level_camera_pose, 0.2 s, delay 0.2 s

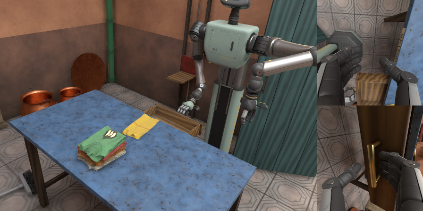R 234 1007 1655, -54 50 -67, -32 -86 -39, 37, tips 0 -28 145, 23 27 146, 0 27 147, -23 27 147. L 548 753 1238, 1 100 0, -65 1 -76, 36, tips 0 28 145, 23 -26 146, 0 -26 147, -23 -26 146. Base. Camera 1716, 3 48 87, 100 -6 0
R558752664446550433468414461037t500500500i500500500m500500500r500500500 L637688559501600500435501424036t500500500i500500500m500500500r500500500 B500500500

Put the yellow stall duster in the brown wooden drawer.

R561749667446550433468414461038t500499500 L637688560501600500435501424036
